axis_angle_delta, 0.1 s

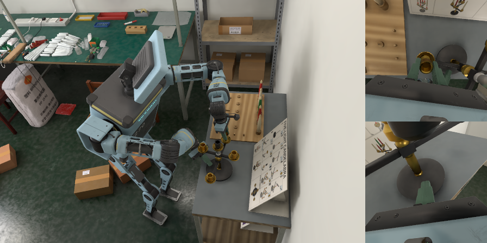R 462 47 32, 81 -24 -54, -29 -96 -1, 0. L 504 183 156, 19 2 -98, 13 -99 0, 29. Base. Camera 950 -772 1445, -41 54 -73, 86 49 -12

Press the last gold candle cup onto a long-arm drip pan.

right position: 0.2 -0.2 -1.4; rotation: 0.04 1.00 0.05 2.0
left position: 0.2 0.1 -0.6; rotation: -0.04 1.00 0.07 0.1; gripper: 1.5
